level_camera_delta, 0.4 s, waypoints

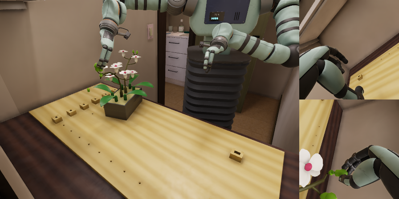R -176 171 564, -48 87 -14, 26 -1 -96, 9, tips 13 28 104, 20 51 105, 6 48 105. L 207 217 596, -28 88 -39, 40 48 78, 39, tips 13 -4 96, 13 -75 97, 5 -36 62. Base. Camera 474, -1 49 87, 100 3 0

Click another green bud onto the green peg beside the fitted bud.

R498506498500500500491t501508498i499494498m500498499 L500500500499501499499t500499500i500500500m500500500 B500500500
